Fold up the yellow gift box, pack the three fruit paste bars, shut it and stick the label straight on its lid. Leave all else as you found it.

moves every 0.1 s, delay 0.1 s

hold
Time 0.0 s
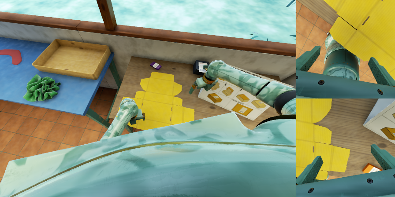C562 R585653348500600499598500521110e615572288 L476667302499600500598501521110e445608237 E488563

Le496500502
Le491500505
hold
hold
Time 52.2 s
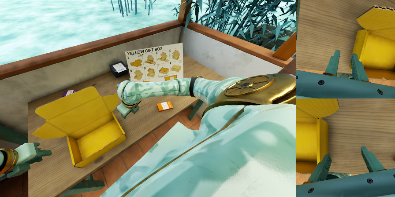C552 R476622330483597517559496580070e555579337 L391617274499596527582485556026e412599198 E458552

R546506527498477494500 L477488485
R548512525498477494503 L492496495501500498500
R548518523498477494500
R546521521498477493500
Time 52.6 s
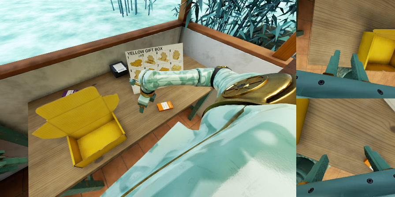C552 R497625342488599508528495596082e576568338 L381611267510595528579476556026e403592193 E458552

R545522520499477493500 L500501500499500500500
R545522520499477494500
R546523520498478494500
R543521518498480494500
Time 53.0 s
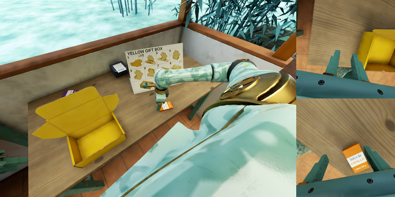C552 R517634351495600502493497600082e588559335 L381611267510596528579476556026e403592193 E458552

R527513511499487497500
R508504504500495499500
hold
hold
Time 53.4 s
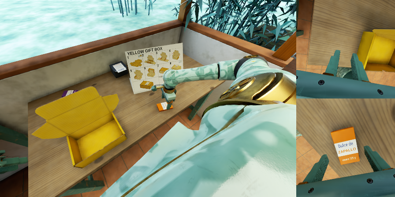C552 R528640356500600500474500596082e591556334 L381611267509596528579476556026e403592193 E458552

R500500499
hold
R501500499 L501500498
R501500499
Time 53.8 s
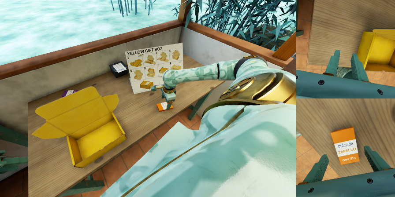C552 R528640356500600500473500596082e591556334 L381611267510596528579476556026e403592193 E458552

L501500498
hold
hold
hold
R499514500
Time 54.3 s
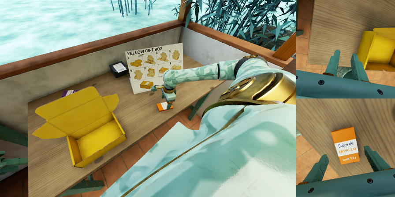C552 R529640356500600500474500596082e591556334 L381612267510596528579476556026e403592193 E458552

R498528501
R498530501500501500500
R499525500
R500514499
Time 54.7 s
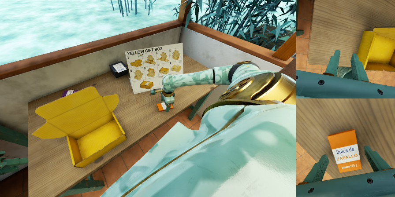C552 R528650356500600500474500597082e588562333 L381612267510596528579476556026e403592193 E458552

hold
hold
R501502500500500500474
hold
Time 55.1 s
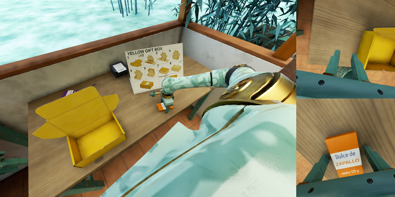C552 R528653356500600500474501597081e587564333 L381612267509596528579476556026e403592193 E458552

hold
R500502500501499500496
hold
R500502500500500500500
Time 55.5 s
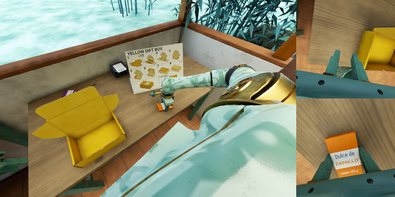C552 R528653356500600500474500597057e587564333 L381612267510596528579476556026e403592193 E458552

hold
hold
E502500
E514499
